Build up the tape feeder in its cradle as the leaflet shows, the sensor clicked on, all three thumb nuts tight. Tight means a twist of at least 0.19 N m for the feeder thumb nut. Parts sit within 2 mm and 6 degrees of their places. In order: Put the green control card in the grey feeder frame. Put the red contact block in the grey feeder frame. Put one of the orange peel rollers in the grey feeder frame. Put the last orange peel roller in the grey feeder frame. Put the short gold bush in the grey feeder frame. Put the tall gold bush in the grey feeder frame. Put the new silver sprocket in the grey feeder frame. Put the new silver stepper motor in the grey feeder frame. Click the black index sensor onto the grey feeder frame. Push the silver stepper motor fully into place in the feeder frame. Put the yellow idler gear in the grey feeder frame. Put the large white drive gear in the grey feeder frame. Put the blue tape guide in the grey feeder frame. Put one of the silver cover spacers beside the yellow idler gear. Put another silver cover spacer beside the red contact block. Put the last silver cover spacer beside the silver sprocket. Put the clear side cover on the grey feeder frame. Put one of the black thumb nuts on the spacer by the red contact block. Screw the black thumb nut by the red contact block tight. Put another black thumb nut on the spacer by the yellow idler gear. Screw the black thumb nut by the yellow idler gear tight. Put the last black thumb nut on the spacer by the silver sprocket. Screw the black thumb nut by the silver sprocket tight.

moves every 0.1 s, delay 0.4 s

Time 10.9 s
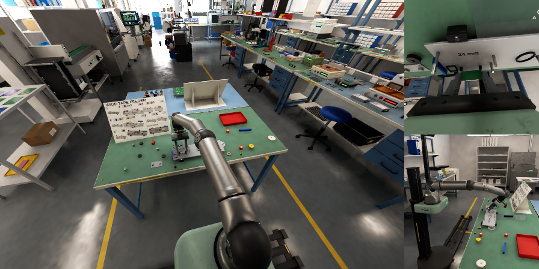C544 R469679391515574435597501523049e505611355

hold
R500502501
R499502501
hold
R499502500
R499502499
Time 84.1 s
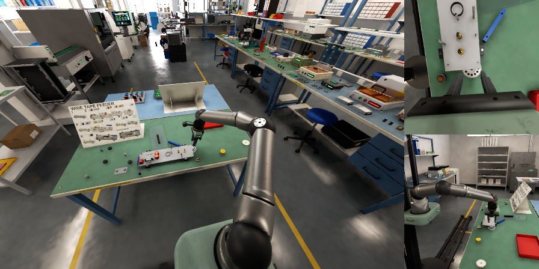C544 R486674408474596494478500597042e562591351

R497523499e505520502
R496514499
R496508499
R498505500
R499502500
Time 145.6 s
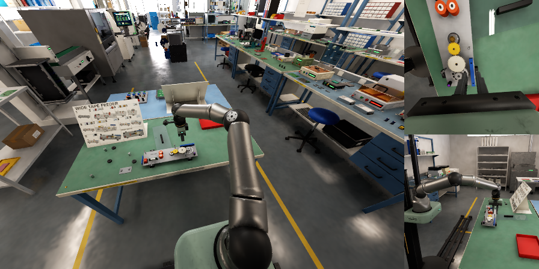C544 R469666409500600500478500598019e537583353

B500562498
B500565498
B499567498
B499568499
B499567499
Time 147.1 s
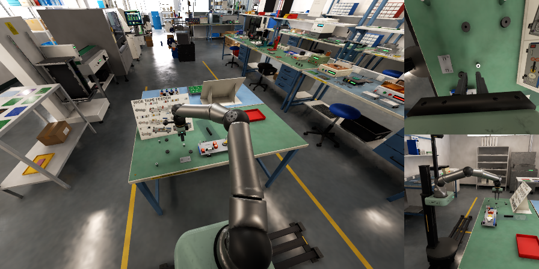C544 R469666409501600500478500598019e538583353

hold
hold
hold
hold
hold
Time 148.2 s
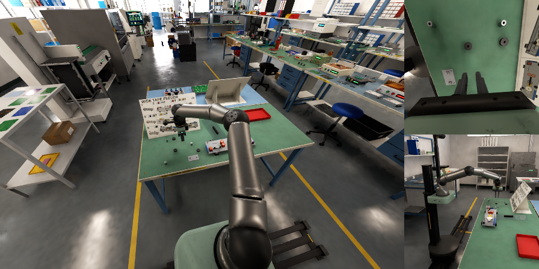C544 R469666409500600500478500598019e535583353

R460503521500516507511
R460505521501517507500
R462508520502516507500
R471514516502512505500
R482518511502508503500
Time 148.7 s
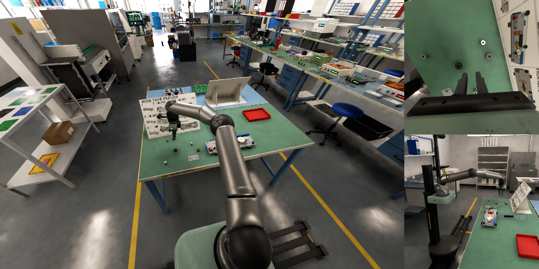C544 R454665417492600500498500600019e520591355

R491515506501504502500
R498509502
R500505500
hold
hold
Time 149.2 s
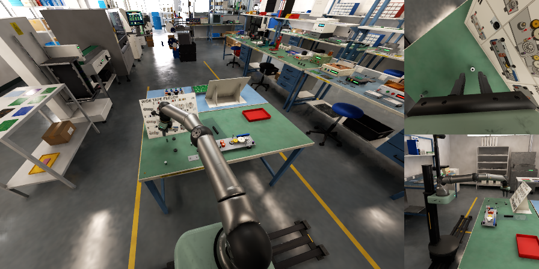C544 R434671427481598505527500596030e501605353

hold
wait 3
R501500501
hold
hold
hold
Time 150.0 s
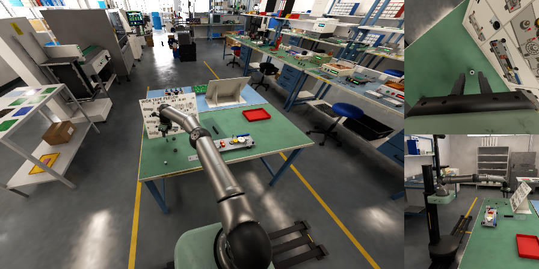C544 R434673427480598506528500596030e500607353

R500513500
R500525501
R499530501
R499527500
R500520500
R501511500
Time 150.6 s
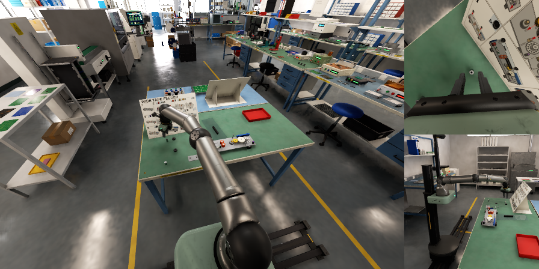C544 R434675428480598506528500596030e500608353

R500504500
R500501500
hold
R500500500500500500470
hold
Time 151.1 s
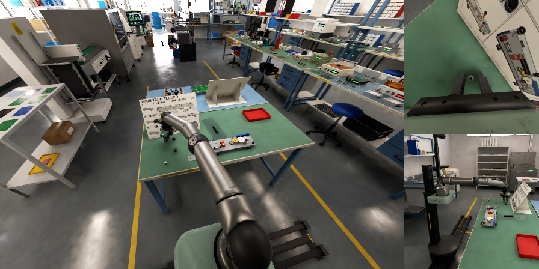C544 R434688428480598506527500596030e498615352

R500500500
hold
hold
hold
R502486500
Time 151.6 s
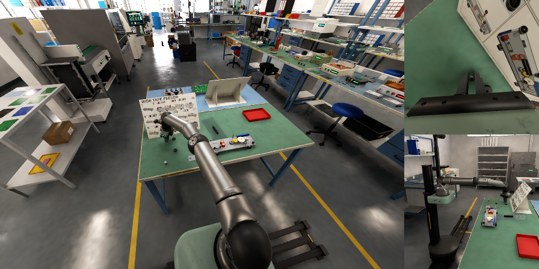C544 R434688428480598506527500596013e498616352

R507472500e517480505
R522468501
R538472501
R549479501
R552487501
R553493501e551484501
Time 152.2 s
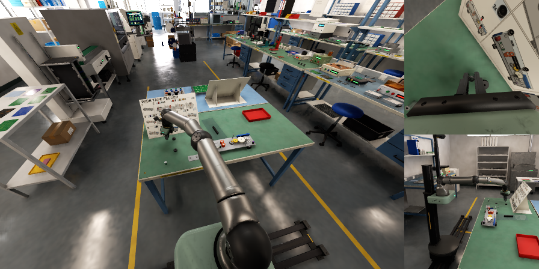C544 R436680428480598506528500596013e502611354

R554494501
R555495502
R554496501
R554496501
R554496501500500500500e540494491
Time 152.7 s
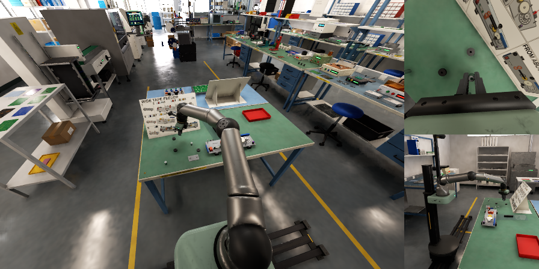C544 R461672429480598506528499596013e529596357

R554496502
R554497502
R554497501
R555496501e532500488
R555496501
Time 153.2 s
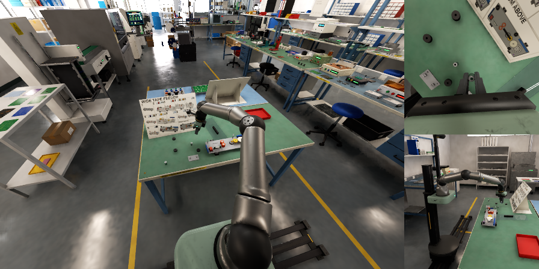C544 R495669429480598506528499596013e553590353

R554496502
R553496502500500500500
R554496501
R554497501e523507489
R552499501
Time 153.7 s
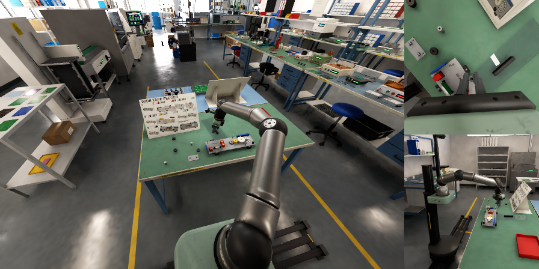C544 R525667430480598506527500596013e571589347

R542505501
R528509501500500500500
R514510501
R504509500
R499505500
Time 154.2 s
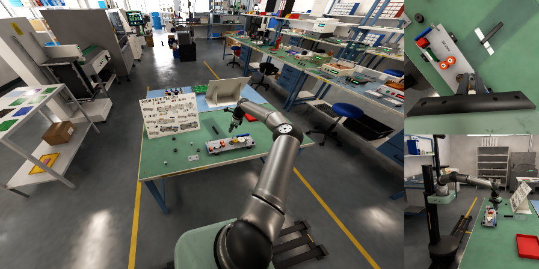C544 R552666431480598506527500596013e583591341

R499502500
hold
hold
hold
R500502500
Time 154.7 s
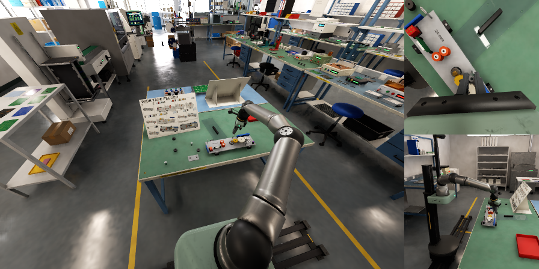C544 R560670431480598506527500596013e586594340

R500504500
R500504500
R499504500
hold
R500501500
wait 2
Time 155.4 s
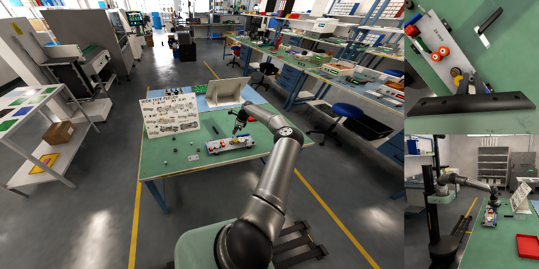C544 R560671431480598506528500596013e586595340

R500501500
R500502500
hold
hold
hold
R500505500
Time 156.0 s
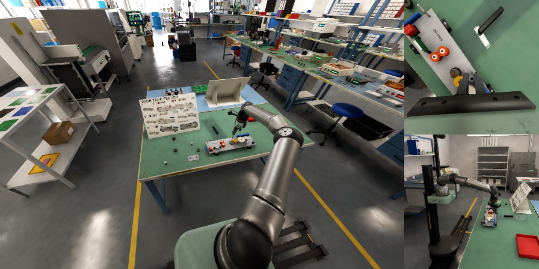C544 R560672431480598506528500596013e586595340

R500509500
R500511500
R500511500
R500511500
R501511500
R501511500
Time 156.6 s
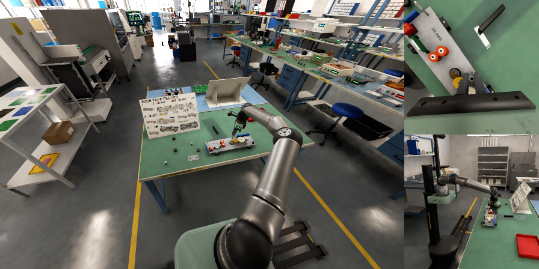C544 R560675431480598506527500596013e585596341

R500510500
R500506500
hold
hold
R500500501500500500514
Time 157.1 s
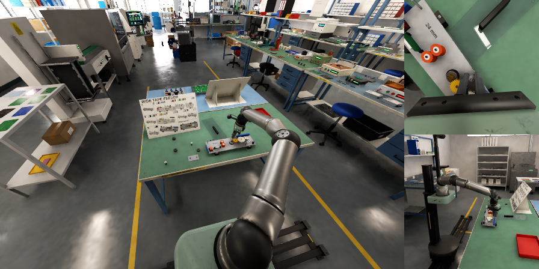C544 R560681431480598506527500596013e585599342

R500499501500500500508
R500499500
hold
hold
hold
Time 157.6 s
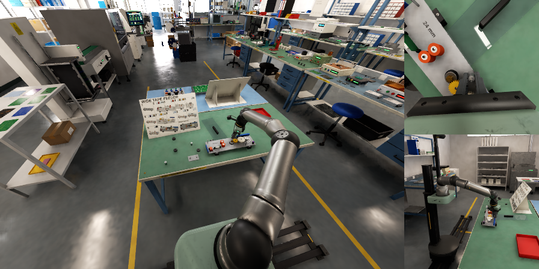C544 R560682431480598506527500596015e585600342

hold
R500488500e502497498
R497477499
R482475496500498499500
R465481494499496498500
R456488493499496497500
R454494493499496496500
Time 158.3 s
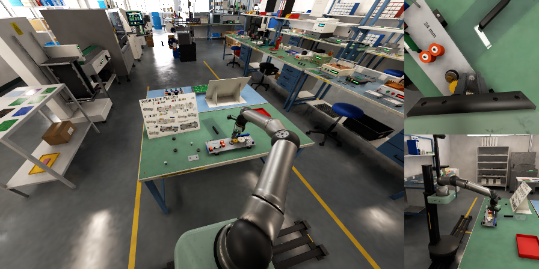C544 R560682431480598506527500596021e586599341

R453498492499495496500e480491509
R452499492499495496509e479494509
R453499492499496496500e476494510
R452499492499496496500
R453499492499495497500
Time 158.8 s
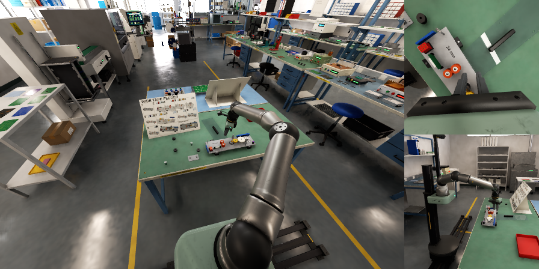C544 R544671429483598504523499597021e579589343

R452499492499495497500
R452499492500496496500
R453499492500496496500e468500509
R453500492500495496500e468504508
R455501493500495497500
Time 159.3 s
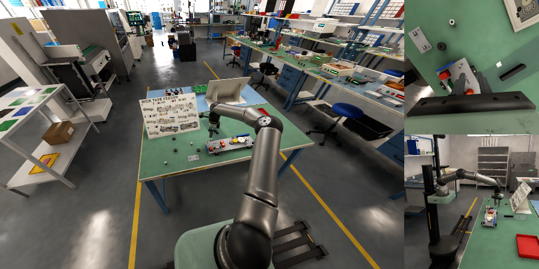C544 R515671424491600501513500599030e565586348

R464503494500496497500
R476506496
R488508498
R497507499
R500504500
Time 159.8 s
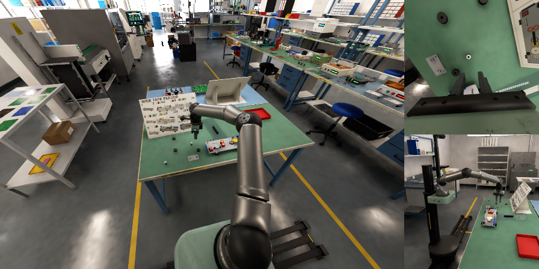C544 R489670419498600500504500600030e546586353

R500502500
hold
hold
hold
hold
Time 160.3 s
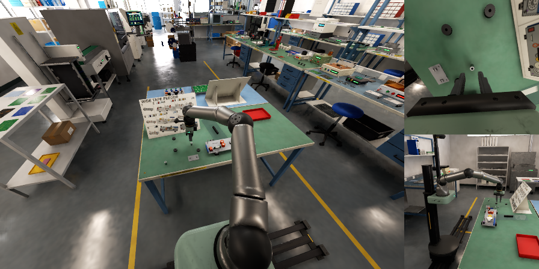C544 R482673418500600500502500600030e541588354

R501513501
R501526502
R501530501
R500527500e499517505
R500519500
R500511501
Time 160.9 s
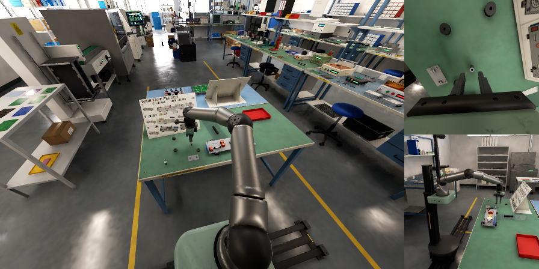C544 R482678418500600500502500600030e541589355

R500504500
hold
hold
R500500500500499500470
hold
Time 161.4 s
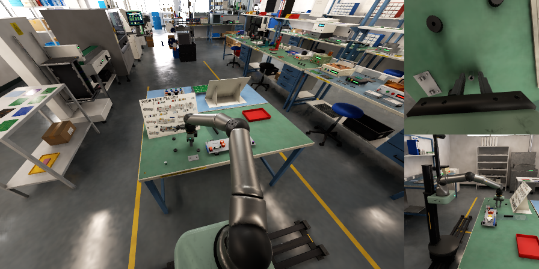C544 R482688419500600500502500600030e540596357

hold
hold
hold
hold
R501488500
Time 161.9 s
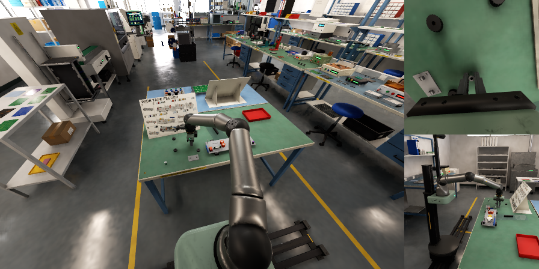C544 R482689418500600500501500600013e540596357

R503476500
R513467499500497500500
R524465499500494500500e523480492
R534469499499492500500
R541477499499490500500
R545484499500489501500
R544488499500489501500
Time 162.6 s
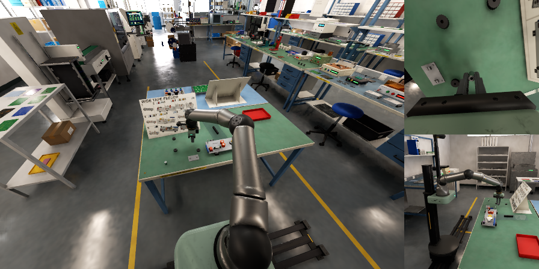C544 R487677418500600501498499600013e543590355

R532498499500492500500
R519506499500495500500e514505498
R509509499
R503508500
hold
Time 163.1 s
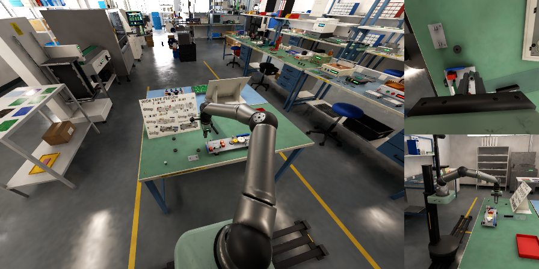C544 R509667418499600501479499598013e560582348

hold
hold
hold
R500501500
hold
